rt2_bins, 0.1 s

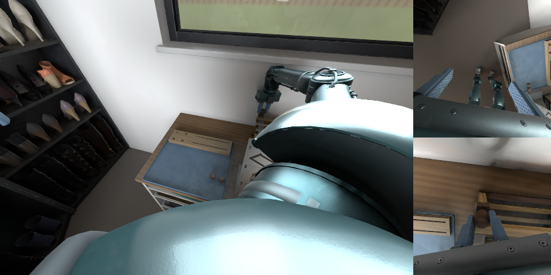R 352 -714 206, 0 0 -100, -63 -78 1, 28. L 526 170 496, 0 0 -100, 0 -100 0, 110. Base. Head -42 47. Camera 88 -53 672, 51 -46 -73, -67 -74 0

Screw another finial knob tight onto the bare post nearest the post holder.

0 128 128 128 129 128 84 255 128 128 128 128 128 128 0 128 128 128 128 128
